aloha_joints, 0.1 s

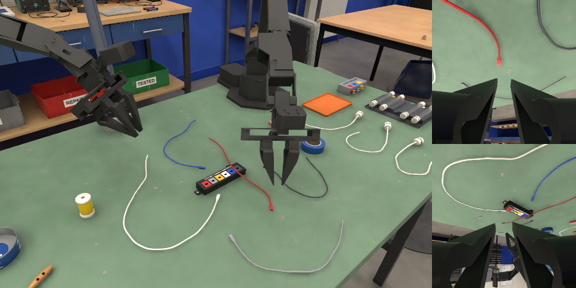R joints 69 5 109 -34 31 46, 289 -39 947, 49 46 -74, -72 69 -4, 20. L joints 36 20 101 -3 28 4, 486 170 864, 44 -28 -85, 55 83 1, 16. Camera 816 -196 1268, -69 46 -56, 54 84 1
[0.623, 0.341, 1.766, -0.056, 0.486, 0.077, 0.25, 1.202, 0.092, 1.904, -0.592, 0.537, 0.801, 0.31]

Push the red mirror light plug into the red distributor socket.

[0.623, 0.341, 1.766, -0.056, 0.486, 0.079, 0.25, 1.202, 0.092, 1.899, -0.586, 0.541, 0.790, 0.31]
